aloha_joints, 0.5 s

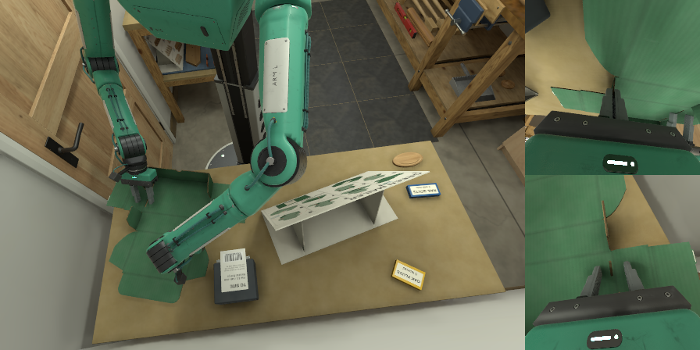R joints 5 28 -47 101 0 -58 43, 489 -138 18, 54 11 -83, 20 -98 0, 42. L joints 60 18 -98 58 98 -78 49, 546 109 42, -46 -11 -88, 21 -98 1, 3. Torso joints 925. Base. Camera 668 437 876, -42 -20 -89, -33 94 -6
[1.049, 0.306, -1.707, 1.006, 1.703, -1.356, 0.864, 0.02, 0.094, 0.485, -0.821, 1.769, 0.008, -1.009, 0.744, 0.38, 0.925, 0.000, 0.000, 0.000]

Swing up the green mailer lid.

[1.085, 0.356, -1.766, 1.180, 1.602, -1.264, 1.001, 0.00, 0.056, 0.489, -0.816, 1.773, -0.035, -0.988, 0.775, 0.38, 0.925, 0.000, 0.000, 0.000]
